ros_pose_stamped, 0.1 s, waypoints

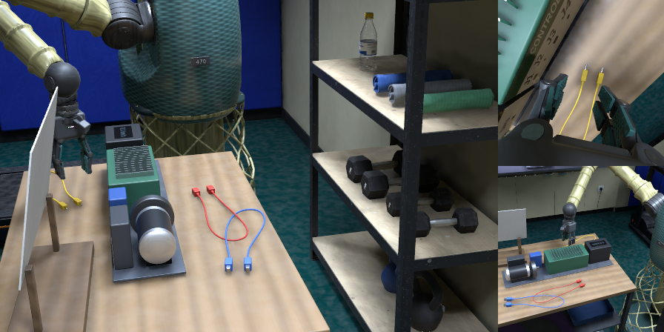R 577 -438 895, -1 0 -100, 22 -98 0, 56. Base. Camera 2350 -499 1530, -90 27 -35, 30 95 -3
pose: {position: {x: 0.5774, y: -0.4383, z: 0.8954}, orientation: {x: -0.994, y: -0.111, z: 0.005, w: 0.000}}
gripper: {position: 0.0565}
base: {forward: 0.0000, left: 0.0000, turn_left: 0.000}

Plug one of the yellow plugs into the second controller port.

pose: {position: {x: 0.5808, y: -0.4477, z: 0.8734}, orientation: {x: -0.994, y: -0.113, z: 0.005, w: -0.003}}
base: {forward: 0.0006, left: 0.0000, turn_left: 0.001}
